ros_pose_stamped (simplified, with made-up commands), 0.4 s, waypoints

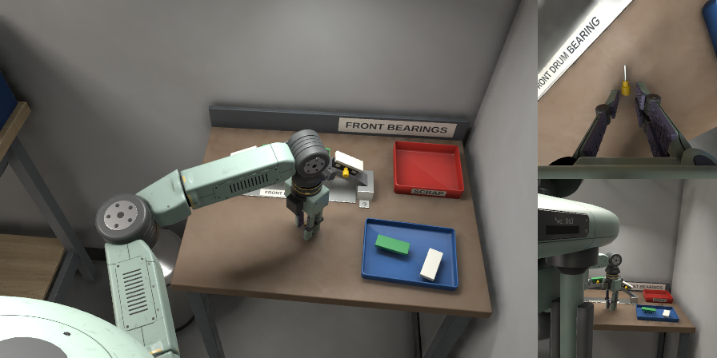R 747 60 871, 0 0 -100, -27 -96 0, 26. Camera 156 -233 1837, 53 35 -77, 51 -86 -4
pose: {position: {x: 0.7471, y: 0.0599, z: 0.8708}, orientation: {x: 0.991, y: -0.137, z: 0.000, w: 0.001}}
gripper: {position: 0.0261}

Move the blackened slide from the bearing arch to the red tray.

pose: {position: {x: 0.7624, y: 0.0636, z: 0.9683}, orientation: {x: 0.959, y: -0.264, z: 0.083, w: 0.054}}
